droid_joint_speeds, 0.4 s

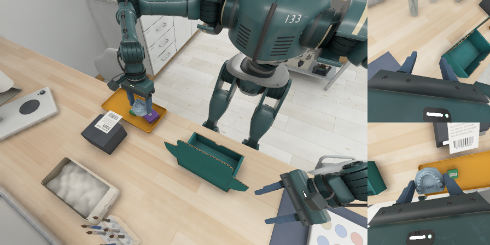R joints 96 67 -95 112 83 -80 45, 459 -311 124, 21 0 -98, 1 -100 0, 71. L joints 82 57 -87 95 98 -44 -18, 573 193 131, 44 -55 -71, -77 -63 1, 58. Torso joints 396. Base. Camera 730 66 646, -45 -31 -83, -50 86 -5

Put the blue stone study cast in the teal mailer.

[-0.05, -0.62, 0.04, 0.02, -0.06, -0.06, 0.65, 0.48, -0.01, 0.00, 0.00, 0.00, 0.00, 0.01, 0.00, 0.47, 0.003, 0.000, 0.000, 0.000]
